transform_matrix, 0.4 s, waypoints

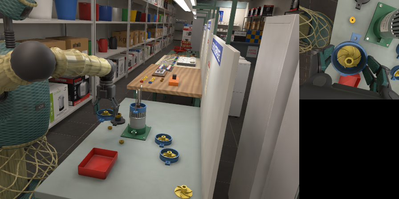R 503 119 895, 0 0 -100, 99 14 0, 89. Base. Camera 1058 -873 1359, -30 90 -32, 94 33 7
matrix: -0.145 0.989 0.001 0.503 0.989 0.145 0.000 0.119 -0.001 0.001 -1.000 0.895; gripper: 0.089
base: 0.000 0.000 0.000

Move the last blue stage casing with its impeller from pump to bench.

matrix: -0.144 0.990 0.003 0.495 0.990 0.144 0.001 0.109 0.000 0.003 -1.000 0.797; gripper: 0.075
